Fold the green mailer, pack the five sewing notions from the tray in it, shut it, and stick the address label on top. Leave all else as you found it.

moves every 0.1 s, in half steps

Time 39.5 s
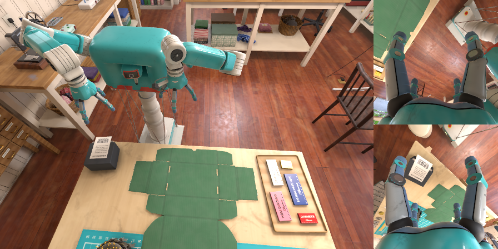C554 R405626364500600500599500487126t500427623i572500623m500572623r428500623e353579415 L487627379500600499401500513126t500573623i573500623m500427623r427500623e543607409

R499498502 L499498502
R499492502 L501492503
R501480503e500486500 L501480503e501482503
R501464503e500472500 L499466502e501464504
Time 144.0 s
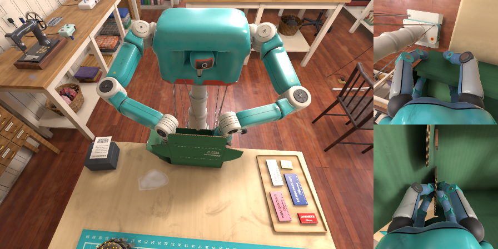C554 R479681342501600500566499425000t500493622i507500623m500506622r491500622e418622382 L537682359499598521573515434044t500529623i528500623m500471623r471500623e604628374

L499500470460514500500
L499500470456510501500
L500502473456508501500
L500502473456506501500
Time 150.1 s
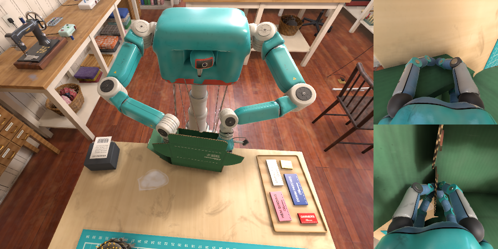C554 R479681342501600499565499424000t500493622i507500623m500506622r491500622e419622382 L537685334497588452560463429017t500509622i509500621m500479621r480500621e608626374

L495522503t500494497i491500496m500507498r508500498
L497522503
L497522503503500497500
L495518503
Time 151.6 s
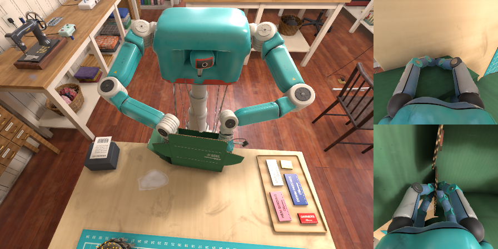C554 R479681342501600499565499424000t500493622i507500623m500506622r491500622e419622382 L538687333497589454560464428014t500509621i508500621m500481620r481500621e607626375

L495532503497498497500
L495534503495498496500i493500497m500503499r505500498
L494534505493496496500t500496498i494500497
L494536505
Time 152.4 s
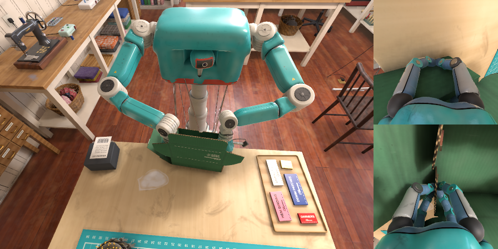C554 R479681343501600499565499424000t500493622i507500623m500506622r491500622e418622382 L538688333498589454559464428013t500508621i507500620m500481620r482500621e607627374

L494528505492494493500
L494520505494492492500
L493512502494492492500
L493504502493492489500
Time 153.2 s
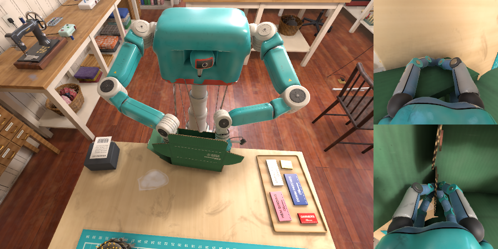C554 R479681342501600499565499424000t500493622i507500623m500506622r491500622e418622382 L538687334509588454558458430015t500508621i508500621m500480621r481500621e602626373

L494518500491494495500
L494522500
L494526500490494497500
L494530500
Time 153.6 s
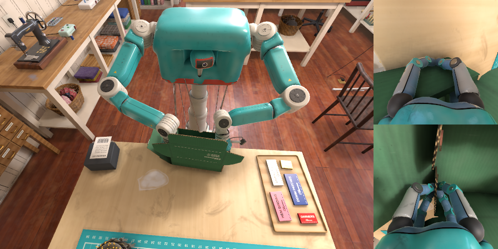C554 R479681342501600499565499424000t500493622i507500623m500506622r491500622e418622382 L538687334508588454558458430015t500508621i508500621m500480620r481500621e602626373

hold
hold
R501492498500500500500t500515490i476500483m500478484r524500484 L496520501t500493496i490500494m500508497r510500496
R500478494496502501500t500499500i499500500m500499500r501500500 L495510503490496497500t500491494i487500491m500511495r513500494
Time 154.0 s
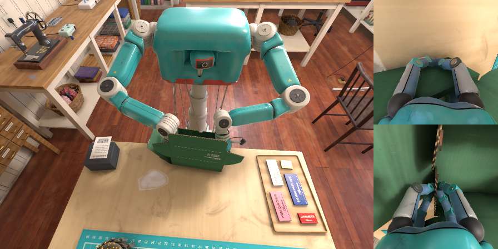C554 R479681342501600498565498424000t500493622i507500623m500506622r491500623e418622382 L537687334508589455558459430014t500508621i508500621m500480620r481500621e602626373

R500474494494502498500t500498500i501500500m500501500r498500500 L495502503i486500491m500512495
R500480500498500499500t500497500i502500500m500503500r497500500 L499494502492496499500
R501470504t500497499i503500499m500503499r497500499 L501494503494500506500e510496501
R503452505t500492500i510500499m500509500r493500500 L502496501498504514500t500491495
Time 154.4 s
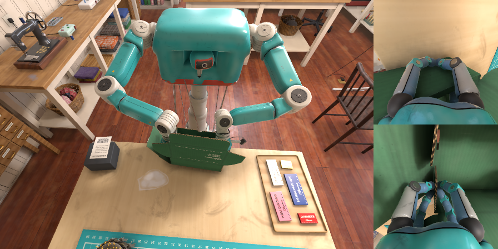C554 R479675342501600496564497423008t500488622i510500623m500510622r487500623e417620382 L537686334504588453560461430014t500508621i507500620m500480621r482500621e603626373

R501440509t500482500i521500498m500519500r483500499 L504496501501508517500
R498438514499500497500t500481501i520500499m500519501r478500499 L503496503501510517500t500493496i490500494m500508496r510500496
R492434527494502492500t500488501i514500501r485500500 L501500503499506510500t500495498i493500496m500505498r506500497
R484430543490504486500i506500501r494500501 L499506502499502504500r507500497
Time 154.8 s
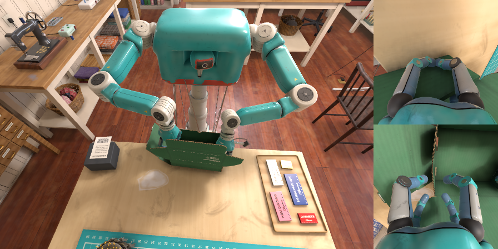C554 R478661346505600493563492423045t500470623i529500623m500528623r469500623e413615382 L537687334493589454560467427013t500507621i507500620m500481621r482500621e610626375

R479430554487504481500 L497510501
R475430559486504479500r502500500 L499510502t500495497
R475432559486504477500 Lt500494496i491500495m500508496r509500495
R479436554488504479500r501500500 Lt500492495i490500494m500509496r511500495
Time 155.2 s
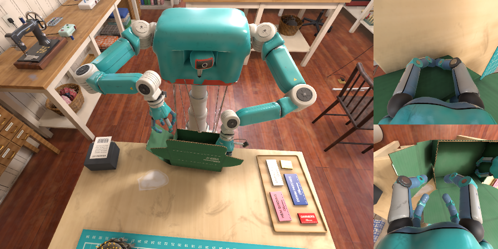C554 R473647358520596482558473423047t500470623i530500623m500530623r470500623e398611390 L537688334493588453560466427013t500507621i507500620m500481620r482500621e609627376

R487460534493504487500 Lt500491495i488500493m500511495r513500494
R496484513
hold
R501498498 Lr512500494
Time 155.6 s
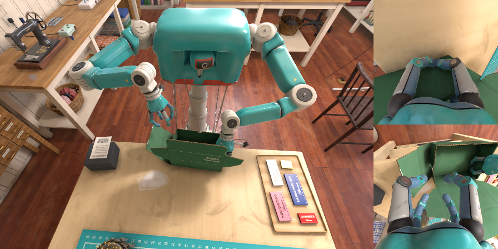C554 R472643361523595480556470423047t500470623i530500623m500530623r470500623e393610394 L537688334493588453560466427012t500507621i507500620m500481620r482500621e610627376

hold
hold
R462518521492496491500t500492500i508500500m500509500r492500500
R423538543483492482500t500484500i517500500m500517500r483500500
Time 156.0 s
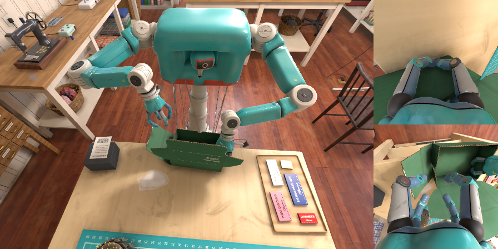C554 R467646363528593477556465425054t500466623i533500623m500533623r467500623e389611397 L537688334492588454560467427012t500507621i507500620m500481620r482500621e609627376

R405546554479490479500t500484500i517500500m500517500r483500500
R410546551481490479500
R420552542483488476500e427474659 L501506503502500501500
R427560531484488470500e448462645
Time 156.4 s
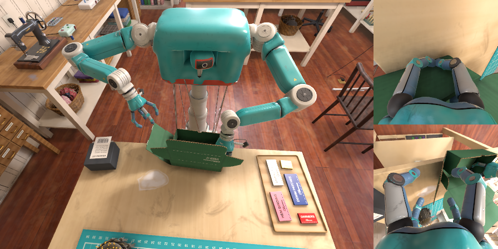C554 R449658373546583468554445436081t500453623i547500623m500547623r453500623e368611430 L537688334492588454560467427012t500507621i507500620m500481620r482500621e610627376

R437568520487488467500t500499500
R451570508489488467500
R479566500491492476500
R508558496494496486500
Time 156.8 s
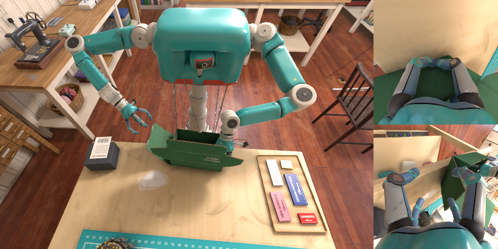C554 R442672374564569466545431444082t500452623i548500623m500548623r452500623e365611447 L537688334493588454560467427012t500507621i507500620m500481620r482500621e610627376

R528540496
R535522494
R540496494502502507500
R542474494502504513500
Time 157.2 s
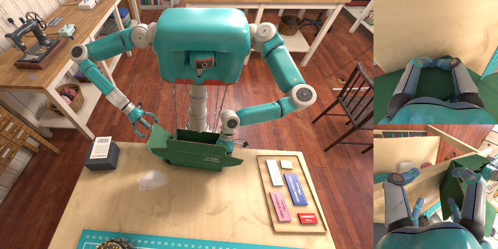C554 R449675373563570466546432443082t500452623i548500623m500548623r452500623e367620443 L537688334492588454560467427012t500507621i507500620m500481620r482500621e610627376

R542464494501504515500
R540462494503506516500
R536464484506506514500
R533468475508504513500
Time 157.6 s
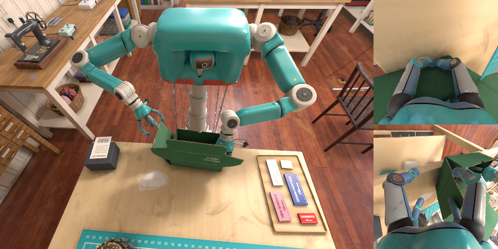C554 R457668371553578466551439439082t500452623i548500623m500548623r452500623e370623433 L537688334492588453560467427012t500507621i507500620m500481620r482500621e610627376

R531474468511504512500
R529478461513504511500
R530480459513504511500
R530478459513502511500
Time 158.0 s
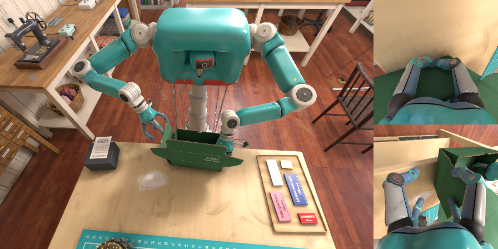C554 R464664363546585472553449432082t500452623i548500623m500548623r452500623e377625418 L537688334492588454560467427012t500507621i507500620m500481620r482500621e610627376

R527478460513502511500 Lt500491494i489501493r512501494
R527480462513504511500
R518484476508502507500
R507492492503500503500
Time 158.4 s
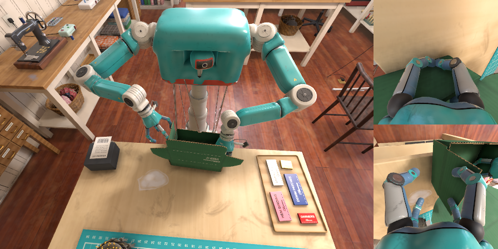C554 R468661356540589479555458428082t500452623i548500623m500548623r452500623e385623405 L537688334492588454560467427012t500507621i507500620m500481620r482500620e610627376

hold
Li489501494m500510496r512501494
R503496499
R520498496504502508500 L501512503
R541498490507504517500 L501516503
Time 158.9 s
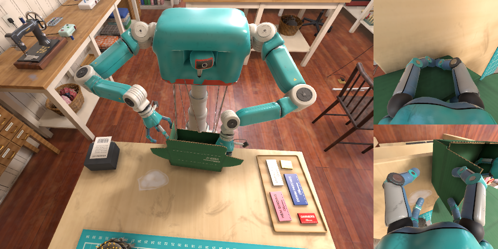C554 R468661356539590479555459428082t500452623i548500623m500548623r452500623e387623403 L537688334492588454560467427012t500507621i507500620m500481620r482500620e610627376

R552502487511504524500 L501516503
R550508487512504529500
R545516489511504531500 Lt500492495i487500492
R541520490511504533500i502500500
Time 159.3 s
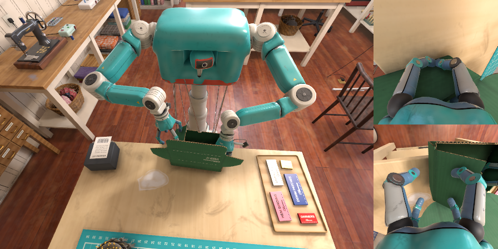C554 R479664354518597487560478423082t500452623i546500623m500548623r452500623e403621389 L537688334492588453560466427012t500507620i507500620m500481620r482500620e610627376

R532526491509504530500
R521532492509504526500i503500500
R511536493505502516500i504500500
R506536494
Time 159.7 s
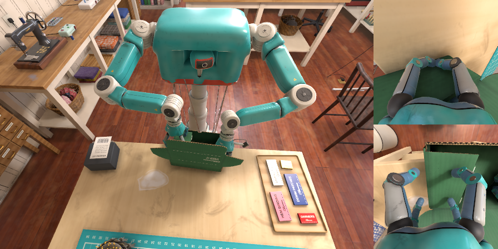C554 R484671353500600493561494421082t500452623i547500623m500548623r452500623e416621383 L537688334492588453560467427012t500507620i507500620m500481620r482500620e610627376

R504536495497500501500
R502534494
R499522496
Ri501500501
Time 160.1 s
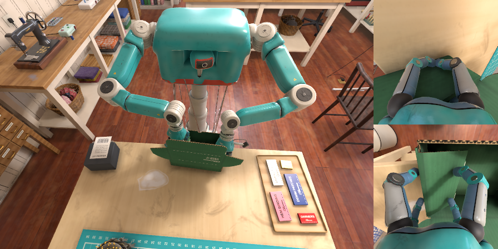C554 R485677352500600492561494421082t500452623i550500623m500548623r452500623e418624383 L537688334492588453560467427012t500507620i507500620m500481620r482500620e610627376

R498502499499500502500i500500501
Ri499500501
R500498500i498500501
hold
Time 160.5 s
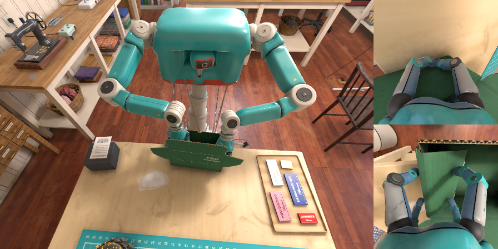C554 R485677352499600492561494421082t500452623i550500623m500548623r452500623e418624383 L537688334492588453560467427012t500507620i507500620m500481620r482500620e610627376

R499500497497500501500t500505500i496500500m500495500r505500500
R495504490488500505500t500512500i489500500m500488500r512500500
R491508482481502509500m500488500
R488508479478502510500t500512500i489500500m500488500r512500500
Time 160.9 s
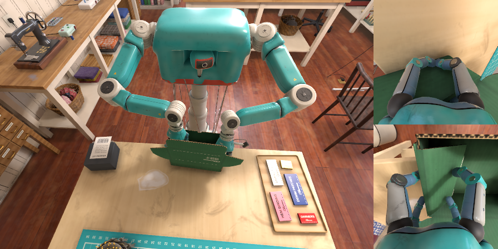C554 R484678350496599484561490421065t500462623i546500624m500539623r461500623e418624383 L537688334492588453560467427012t500507620i507500620m500481620r482500620e610627376

R488508479478502510500t500513500i489500500m500488500r512500500
R488508479480502510500t500511500i488500499m500488500r512500500
R489510482482502511500t500506500i488500499m500495500r506500500
R491510482479502512500t500500499i487500499m500495500r505500499
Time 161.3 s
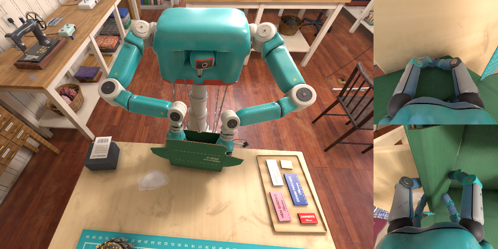C554 R481681345489595470561482422041t500474624i538500624m500527623r473500623e418625383 L537688334492588453560467427012t500507620i507500620m500481620r482500620e610627376

R490510484479502512500i487500500
R490508484481504513500t500508498i491500498m500491497r510500497e510496495
R490508484484504512500
R493504489489502507500t500508498i495500497m500493497r508500497 L501516503
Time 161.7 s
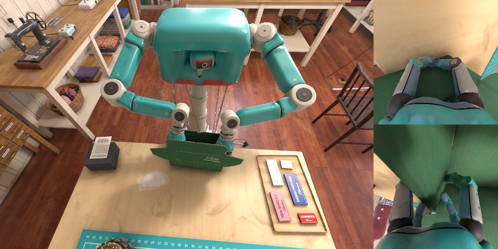C554 R480683342480588457560477424030t500479622i529500623m500522622r479500621e421624382 L537688334492588453560467427012t500507620i507500620m500481620r482500620e609628376

Rt500504499i495500498m500494498r506500498
Rt500504498i494500497m500493497r507500497
Rt500505498i492500498m500491497r508500497
Rt500506497i491500497m500490496r509500496
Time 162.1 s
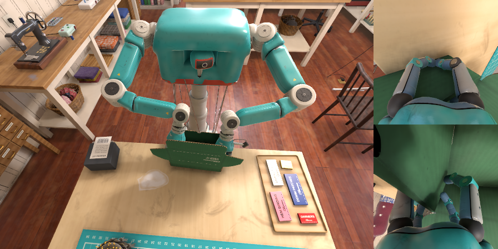C554 R479683341479587455561476424028t500480621i529500622m500522621r480500621e421625382 L537688334492588453560467427012t500507620i507500620m500481620r482500620e609628376

Ri490500497m500489496r510500496
Rt500504498i493500498m500491497r507500497
Rt500503499i495500499m500493498r505500498
Rt500502499i496500499m500495498r504500498
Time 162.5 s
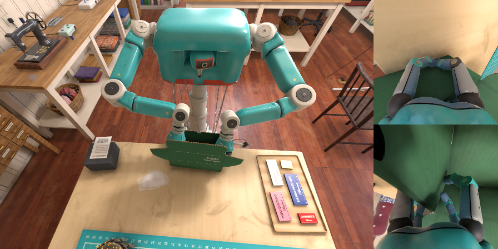C554 R479683341479587455561475424028t500481621i529500622m500522621r481500621e421625382 L537688334492588453560467427012t500507620i507500620m500481620r482500620e609628376

Rt500501500i497500500m500496499r503500499
R496500499504502501500i499500499m500497499r502500499
R497496503517502499500t500501500i499500500
R497494510531500495500t500500499m500498500r501500500
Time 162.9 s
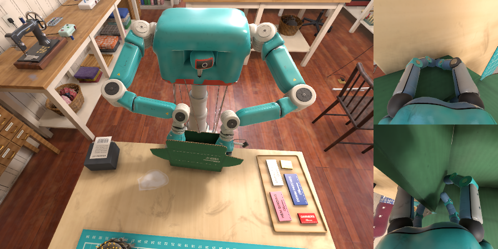C554 R479683342479589459560479423029t500480622i529500622m500522621r480500621e421624382 L537688334492588453560467427012t500507620i507500620m500481620r482500620e609628376

R498494512538500493500i501500500
R501492515540500494500t500499500m500498499r499500500
R502494520540500494500t500501500i498500499m500494498r503500499
R503496524538500493500t500505499i492500498m500488496r508500497
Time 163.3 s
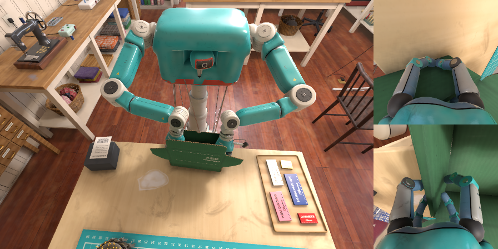C554 R479682345484598485560498420031t500480621i529500622m500524622r480500621e422623382 L537688334492588453560467427012t500507620i507500620m500481620r482500620e609628376

R502500526537500495500t500506498i491500497m500487495r509500496
R504502528539500496500i492500498r509500496
R505504531539500496500t500502498i497500499m500490496r506500497
R504506533539500496500t500500499i501500501m500494498r503500499
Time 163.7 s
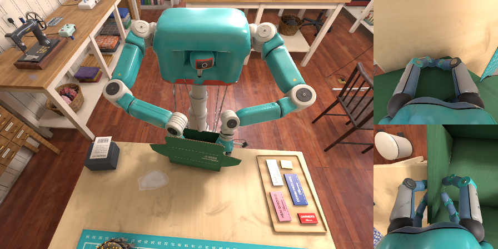C554 R480682351487599512560517422027t500482621i525500621m500523622r481500621e424624381 L536688334491588454559467426012t500507620i507500619m500482620r481500620e609628376

R504506533541500496500t500498501i504500502m500497500r501500500
R504508535541498496500t500497501i505500501m500497499r501500500e524508497
R504508533539498496500t500501500i500500499m500492497r504500498e523496495
R502504528536500499500t500501499i499500499m500491497r504500498e521488492
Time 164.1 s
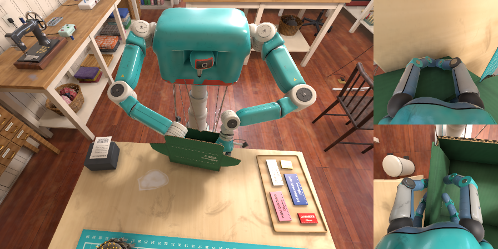C554 R481683358491592539562536430034t500480621i528500621m500527623r480500621e429625381 L536688334490588454558468426012t500507620i507500619m500482620r481500620e610627376

R499502516523500501500t500495502i497500502m500497500r495500502e516494495
Rr494500502e504498499
R496502505r493500503
Rm500494500r497500501
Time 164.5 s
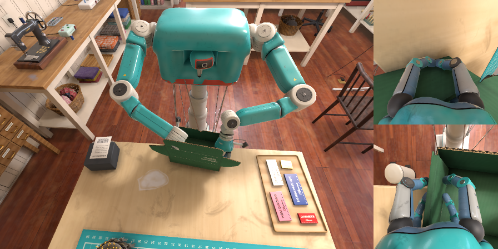C554 R482683360491588548562542434040t500476623i526500623m500529624r475500623e431624380 L536688334490588454558468426012t500507620i507500619m500482620r481500620e610628376

Rt500505500i500500499m500498500r505500500
R497502503502504501500i500500499m500499500
R497504503502506501500t500505500m500499499r506500500
R495504503499506502500t500505500i501500500r506500500
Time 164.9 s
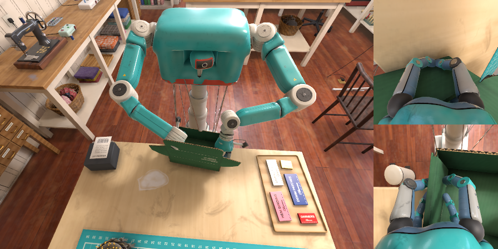C554 R482683361492587548561543433036t500480623i526500623m500530624r479500623e431624380 L536688334490588454558468426012t500507620i507500619m500482620r481500620e610628376

R496504501499506502500t500505500r505500500
Rt500505500m500499500r506500500
R496504501501506503500t500501499i499500500m500497499r503500499
Rt500504497i494500498m500492498r508500496
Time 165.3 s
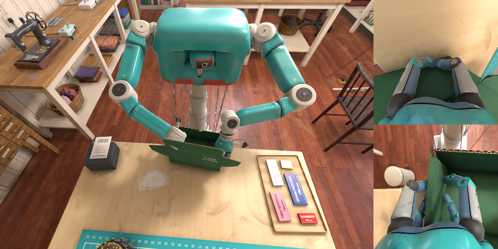C554 R482683361494587548559542431034t500483624i526500623m500531623r482500624e430625380 L536688334490588454558468426012t500507620i507500619m500482620r481500620e610628376

Rt500508495i489500496m500486495r512500493
Rt500509496i488500496m500484496r513500493
R497502501m500485495
hold
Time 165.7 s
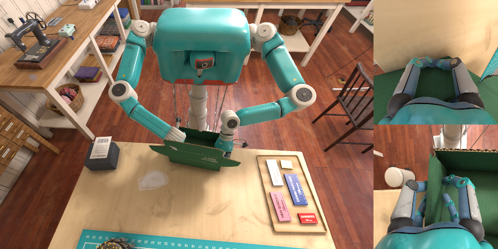C554 R482684361494587548558543431031t500485622i524500622m500529623r485500622e430625380 L536688334490588454559468426012t500507620i507500619m500482620r481500620e610628376

R498500499500500500500m500487496
hold
hold
R500500500
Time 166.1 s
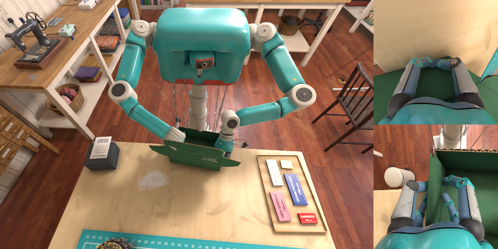C554 R481684361494587548558542431027t500486622i523500622m500526622r486500622e429625380 L536688334490588454559468426012t500507620i507500619m500482620r481500620e610628376

hold
hold
Rt500509495i487500494m500486495r513500493
R500502500t500516491i477499488m500476489r523499486
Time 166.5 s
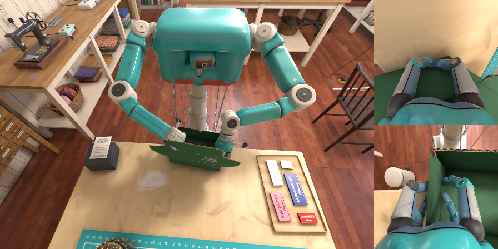C554 R481684361494587548558542430025t500487622i522500621m500525622r486500621e429625380 L536688334490588454559467426012t500507620i507500619m500482620r481500620e610628376

Rt500520487i471499483m500470484r528499480
R502502501t500517489i476499486m500477488r524499483
Rt500516489i478499487m500483491r523499483
Ri478499487r523499483
Ri478498487r523498483
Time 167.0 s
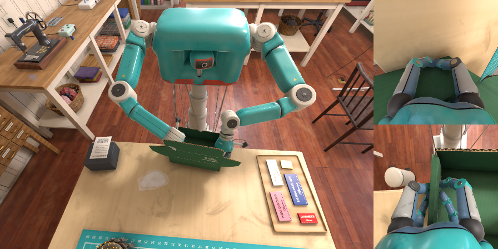C554 R481684361494587548558542430013t500490620i516500619m500516619r490500620e429625381 L536688334491588454559467426012t500507620i507500619m500482620r481500620e610628376

Ri478498487r523498483
Ri478498487r523498483
Ri478497487r523498483
Ri478497486r523497483
Ri478497486r523497483
Ri478497486r523497483
Rt500516488i478496486m500484491r523497483
Rt500513491i481496489m500487494r520496487
Rt500510493i485496492m500493497r515496490
Rt500507495i489495495m499497499r512495493
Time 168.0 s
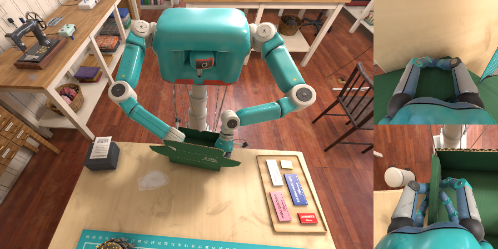C554 R481684361494587548558542430013t500490620i516500619m500516619r490500620e429625381 L536688334491588454559467426012t500507620i507500619m500482620r481500620e610628376

Rt500506497i492495497m499500501r509495495
Rt500505497i494495497m499503501r507495496
R504502501t500504498i495495498m499505502r506495497
R504506501501498503500i496495499m499505502r505495498
